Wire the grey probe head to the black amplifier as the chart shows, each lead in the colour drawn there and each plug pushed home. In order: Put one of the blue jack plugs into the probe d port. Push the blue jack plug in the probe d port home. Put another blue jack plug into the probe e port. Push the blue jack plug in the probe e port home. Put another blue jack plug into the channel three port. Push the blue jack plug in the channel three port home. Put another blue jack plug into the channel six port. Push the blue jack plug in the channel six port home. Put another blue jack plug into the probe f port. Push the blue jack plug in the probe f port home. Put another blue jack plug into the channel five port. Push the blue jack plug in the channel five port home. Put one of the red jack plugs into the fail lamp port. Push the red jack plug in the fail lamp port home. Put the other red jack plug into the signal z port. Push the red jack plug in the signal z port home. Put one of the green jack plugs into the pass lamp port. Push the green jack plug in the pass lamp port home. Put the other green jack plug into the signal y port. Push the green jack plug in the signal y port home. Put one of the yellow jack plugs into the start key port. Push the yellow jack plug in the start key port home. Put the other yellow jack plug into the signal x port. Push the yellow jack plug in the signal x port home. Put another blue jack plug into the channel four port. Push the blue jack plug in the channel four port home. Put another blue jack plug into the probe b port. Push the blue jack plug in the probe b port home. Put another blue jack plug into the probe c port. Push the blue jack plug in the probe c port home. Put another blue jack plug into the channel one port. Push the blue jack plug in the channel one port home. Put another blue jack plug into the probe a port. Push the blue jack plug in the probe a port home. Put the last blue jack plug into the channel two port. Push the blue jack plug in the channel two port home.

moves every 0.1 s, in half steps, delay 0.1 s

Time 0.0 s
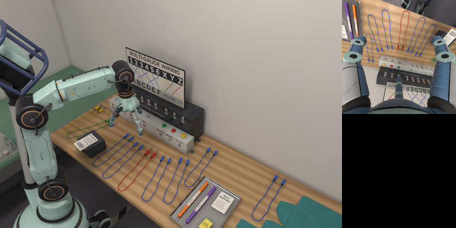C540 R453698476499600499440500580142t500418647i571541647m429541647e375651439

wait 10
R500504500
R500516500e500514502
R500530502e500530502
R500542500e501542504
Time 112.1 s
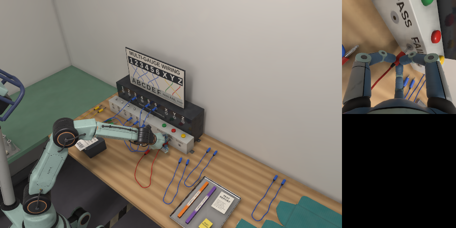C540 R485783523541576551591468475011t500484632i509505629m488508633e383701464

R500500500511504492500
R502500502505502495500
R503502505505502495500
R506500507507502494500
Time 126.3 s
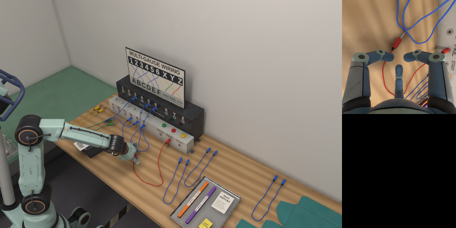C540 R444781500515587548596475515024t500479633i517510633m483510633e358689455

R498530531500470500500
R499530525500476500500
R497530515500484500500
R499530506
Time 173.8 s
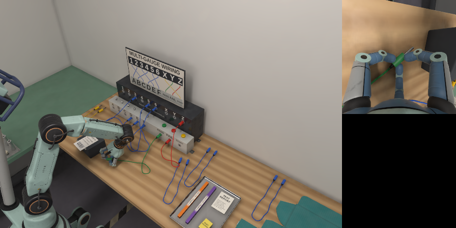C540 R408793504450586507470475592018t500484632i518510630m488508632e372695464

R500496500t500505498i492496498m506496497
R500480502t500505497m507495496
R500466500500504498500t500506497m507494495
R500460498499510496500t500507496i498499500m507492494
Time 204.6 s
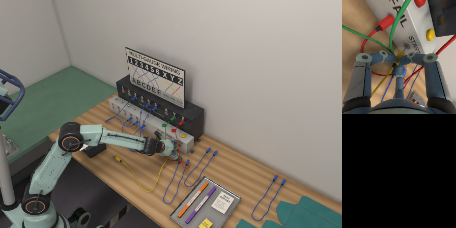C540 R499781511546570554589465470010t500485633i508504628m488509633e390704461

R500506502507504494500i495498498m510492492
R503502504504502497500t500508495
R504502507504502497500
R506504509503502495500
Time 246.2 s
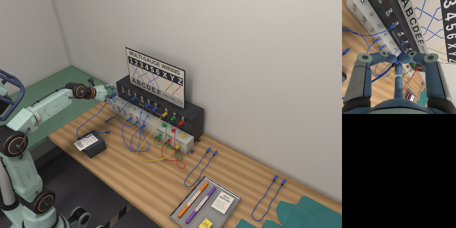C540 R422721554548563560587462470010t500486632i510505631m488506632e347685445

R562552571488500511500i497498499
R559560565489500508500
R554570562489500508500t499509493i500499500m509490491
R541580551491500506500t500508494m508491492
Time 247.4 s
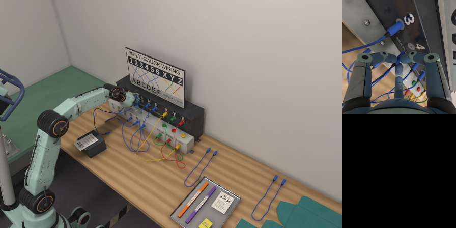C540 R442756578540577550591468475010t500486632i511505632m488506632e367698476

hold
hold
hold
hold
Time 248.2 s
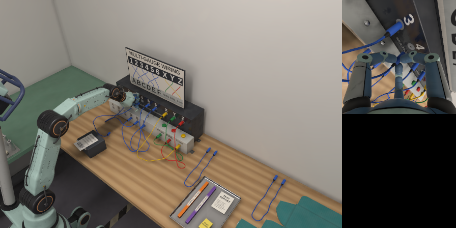C540 R443756579540577550591468475011t500486632i511505632m488506632e368699477

R508498509t500509493i499500500
R506500507
R506500507
R505500505
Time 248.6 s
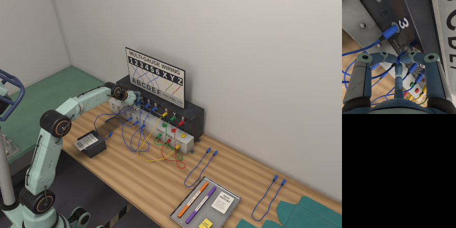C540 R444755581540577550591468475010t500486632i511505632m488506632e369701478

hold
R500500502507500494500
R502500502514500489500
R502502502518500486500
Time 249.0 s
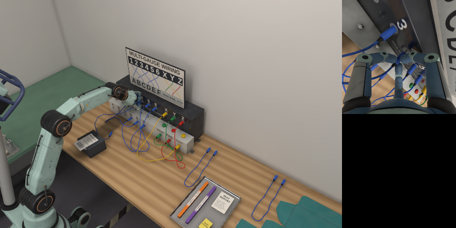C540 R445755582542574552591467474010t500486632i510505632m488506632e368699477

R505502503521500483500t500509495i493496494m509492493
R503500504519500484500t500509494i494497494m510490491
R503500504514500487500t500510493i494497495m511489490
R501500504507500494500t499511492i497499498m512488489
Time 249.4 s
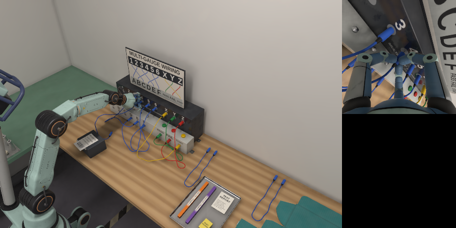C540 R446755582550561561587460469007t500486632i506503628m488506632e366697473

Rt499510493i499499501m511489490
hold
hold
R500502500
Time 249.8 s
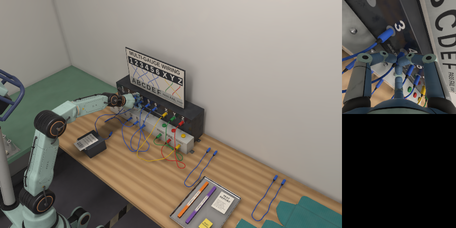C540 R445755582551559563586460468007t500486632i505503628m487506632e366697473

R498502498t500508494i500500501m509492492
R496502499t500503498i500500501m503497497
Rt500499500i501500500m499500500
Rt500496500i503502500m497501500
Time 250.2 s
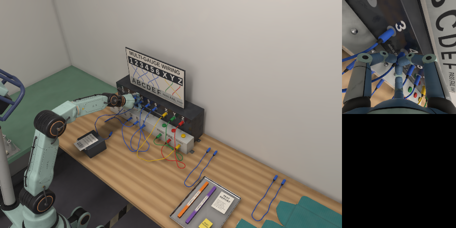C540 R445756582551559563586460468008t500486632i506503628m487507633e365696473

Rm497501500
hold
hold
Ri503502502
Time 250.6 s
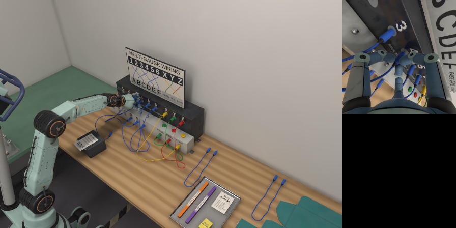C540 R445756582551559563586460468014t500482632i508505628m484508633e365696473

Ri504502502
R497500495498500502500i505503503
R494502489496500503500i504502503m501500500
R491506488
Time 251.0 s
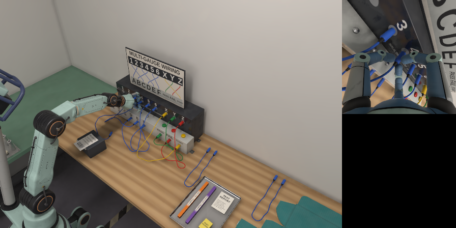C540 R444756581550561562586461469018t500482632i513508631m484508633e365696472

R492508489498500502500i502501502
R494504493498500502500
Rm500501500
hold
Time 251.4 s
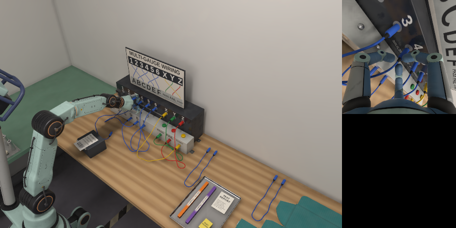C540 R443757579549562561587461469019t500482632i515508633m485509633e364695471

Rt500505500i496498500m505498500
Rm504497500
Ri495497500m504497500
Rt500504501i500500499m505497500
Rt500504501i501500500
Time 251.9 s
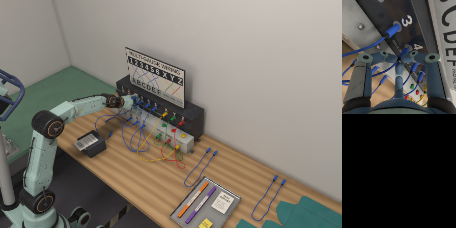C540 R443757579549562561587461469010t500487632i511506633m489506633e364695471

Rt500504500m505497500
Rt500501499i499499500m502499499
Rt500504497i493496496m507496495
R500502502i494497497m506496495
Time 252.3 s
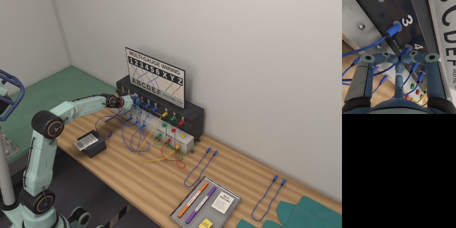C540 R443757579549562561587461469006t500489633i511506633m492505634e364695471

hold
R500500502
R500496502
R502494502
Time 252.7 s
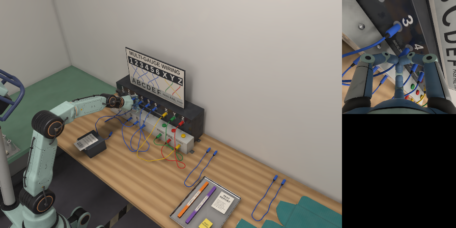C540 R443757580549562561587461469002t500490632i507504630m493505633e364695471

R505496505t500504498i498499499
R506498507m506496495
R506500509t500505497i497498498m507495495
R508500511
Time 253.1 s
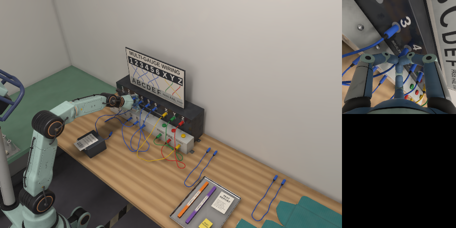C540 R443756580549562561587461469002t500490632i506504630m492505633e365696472

R511500512t500506497i496498498m509495494
R511502514
R512502516t500507496i495498497m511494493
R512502516
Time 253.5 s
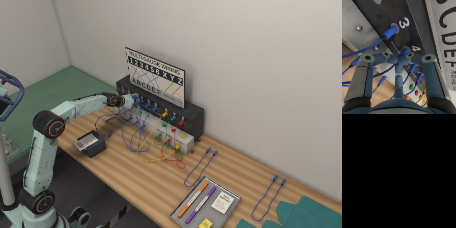C540 R444756581549562561587461469001t500490632i506503629m492504633e365696473

R509502512t500508495i494497496m512493491
hold
Rt500509494i493496495m514493490
hold
Rt500510493i492496494m515492489
R501502506
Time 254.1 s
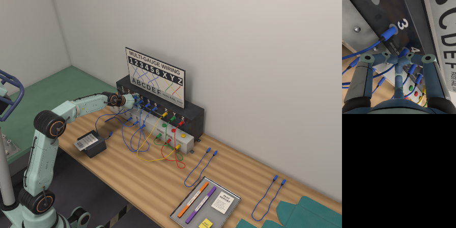C540 R444756581549562561587461469001t500490632i505503629m491504632e366697473

R496502501500500500500
R496502499t500506496i496498497m510495493
Rt500499499i503501501m502499497
Rt500494500i508504503m495502499
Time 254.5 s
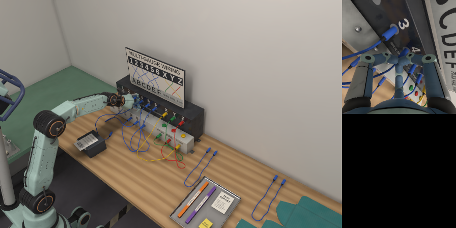C540 R444756581549562561587461469002t500490632i506504629m492505633e365696473

Rt500493501i509505503m494503500
Ri506504503m494503501
Rt500498501i504502502m497502501
Ri501501501m499500500
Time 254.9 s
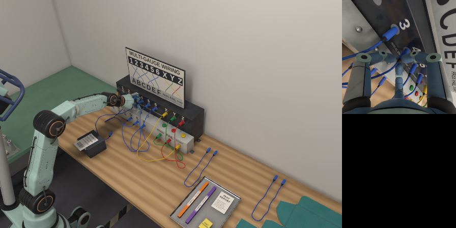C540 R444756581549562561587461469017t500484633i514508633m486508633e365696473

R500498500t500498500i502501500m498501500
R497494495i502501500
R489486486
R478472474498498502500
R468462464496496503500
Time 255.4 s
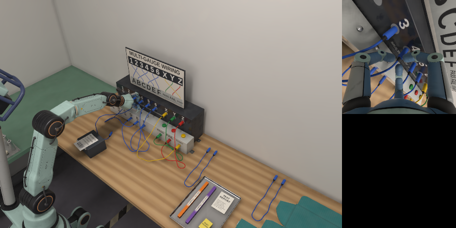C540 R442754579549562561587461470020t500482633i516509633m484509633e363694469

R451464449493490506500
R434472436489486508500
R424484428486482509500
R420496429484480510500
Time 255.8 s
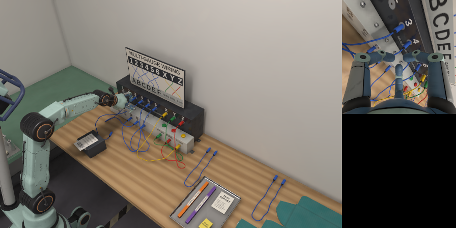C540 R430747567542567561591463479021t500482633i516509633m484509633e354688456

R420500429484478510500
R418500429484478510500
R418504429482478510500
R419514433480478510500
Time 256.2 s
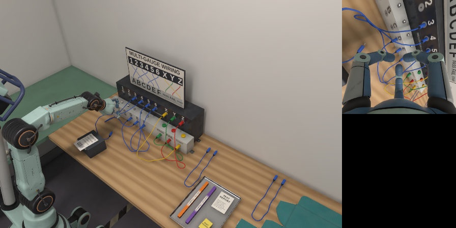C540 R412747552528576559595467497021t500482633i516509633m484509633e344685442

R430542449481478508500
R445570471483480508500
R471590500485484505500
R492596520489490504500
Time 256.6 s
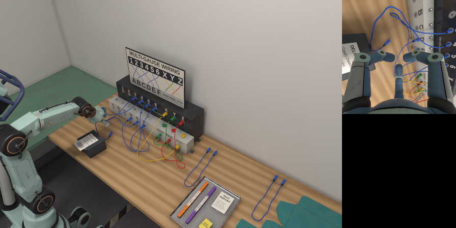C540 R398758542516584552595473515021t500482633i516509633m484509633e343684440

R503580524495494503500
R504558520496496501500
R504530509
R501510504
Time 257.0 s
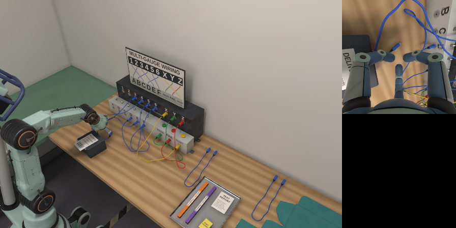C540 R398774547512587548595475521021t500482633i516509633m484509633e349686448

hold
R500500500
R500504502
R504524511492500502500
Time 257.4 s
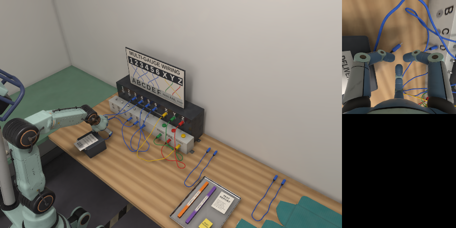C540 R398774547512587548595475521021t500482633i516509633m484509633e349686448

R507548525485498505500
R508558531485498505500
R507564525484500503500
R504570518490500500500
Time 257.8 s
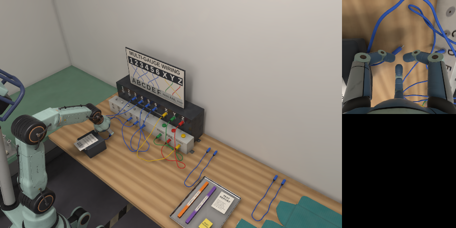C540 R400782551507592540595482524020t500482633i516509633m484509633e356689460

R502556510t500499500
R500528500501500496500
R500520500t500505500i495497500m503498501
R500518502
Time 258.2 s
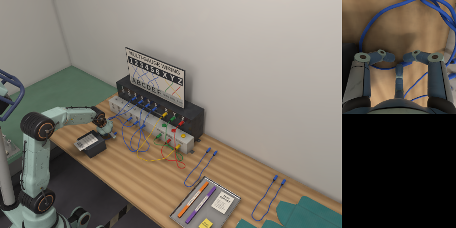C540 R400792553508593536595482525018t500482633i516509633m489508629e358691464

Rt500505500m499499505
R500510502t500504500i496498500m498500506
Rt500500499i499500500m494503506
R500510502t500502498i496498497m497502504
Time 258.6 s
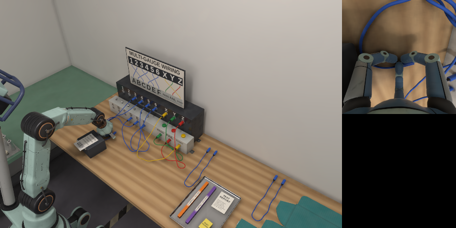C540 R400793553509593536595481524004t500488633i510506633m495503626e358691464

R500510502t500505497i493496495m500500502
Rt500507496i490494493m503498500
Rt500506497
Rt500501500i496498498m499500504
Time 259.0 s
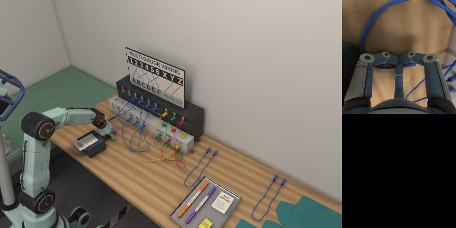C540 R400794553509593536595481524000t500491630i508503631m495503626e358691464

Rt500499501i498501500m497501505
Rt500500501
Rm497501504
hold
Rt500499500i500502500m495502505
Rt500495500i504505500m492504505
Rt500492501i507506501m489505506
Rt500492501m488506506
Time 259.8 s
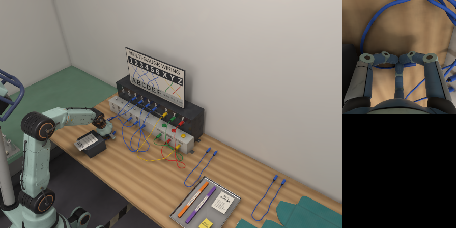C540 R400794553509593536595481524005t500488631i511505632m494504626e358691464

Rt500493502m487507508
Rt500494502m487507508
Rm486507509
R502508502t500496502m486507509
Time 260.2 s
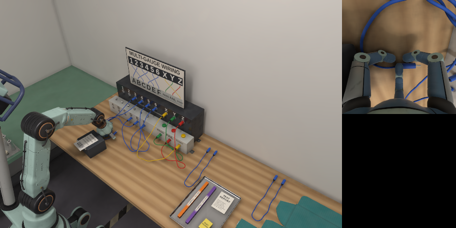C540 R400793553509593536595481524016t500482632i516509633m489506627e358691464

R502494502m485508510
R502478500502504502500m485508511
R501468494504510501500t500501500
R501464485506514499500t500503499
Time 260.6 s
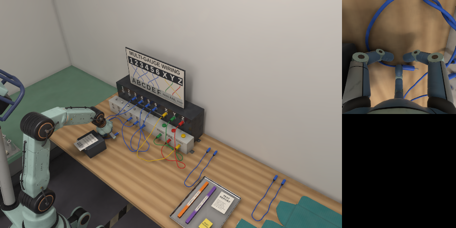C540 R400790553510592537596481522028t500478633i516509633m477513637e357690461

R502458479509520496500m505497497
R501458477509526496500m509495495
R499454474509530496500m509495495
R498454472511528496500
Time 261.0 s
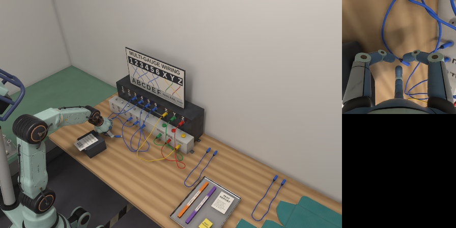C540 R401782549519590540597478504022t500483632i516509633m480511635e352687453

R497460476509524496500t500498501
R501474485505518497500
R501488494
hold
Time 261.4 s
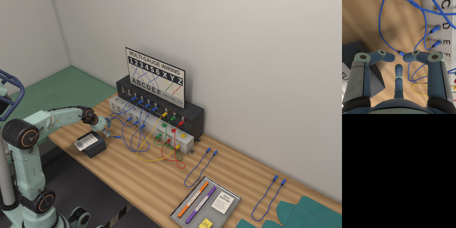C540 R401775544528587541596475488021t500481633i516509633m484509633e348685446

hold
hold
R504502501500518500500
R507504505500536500500
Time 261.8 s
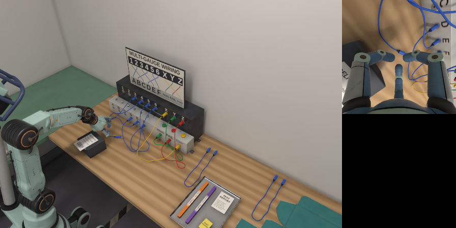C540 R402774544530587540595475482021t500481633i516509633m484509633e349685447

R508506509500550500500
R510508508500560502500
R512506510500566500500
R512506510500568500500
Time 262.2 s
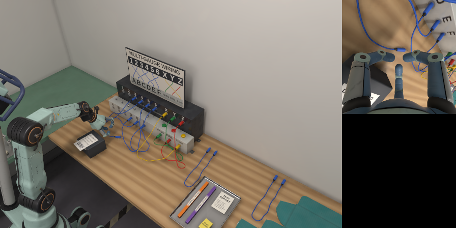C540 R404776546544587523579475444021t500481633i516509633m484509633e352687454

R513506512500566500500
R512506510500564500500
R510506508500552500500
R508504507500538500500
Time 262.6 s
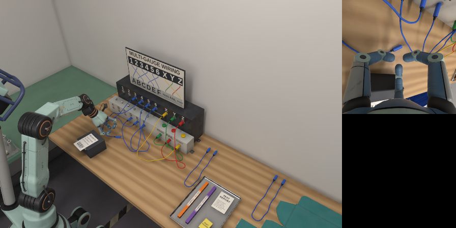C540 R407777547550587502547475415021t500481633i516509633m484509633e356691466

R503502504500520500500
R500502500
hold
hold
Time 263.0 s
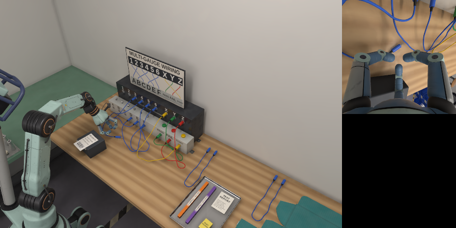C540 R407777547550587497539475411021t500481633i516509633m484509633e356692469

R513522501500502500500
R523542501500504500500
R524550499
R518548498500502500500
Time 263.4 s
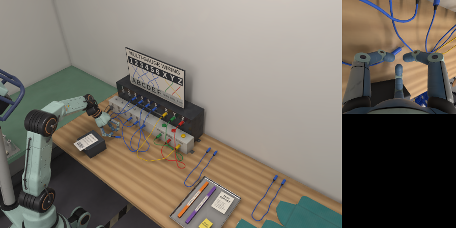C540 R411785547549587496537475411021t500481633i516509633m484509633e358694473

R510540500
R504532501
R502524500
R500518498t500505500i495498500m505498500
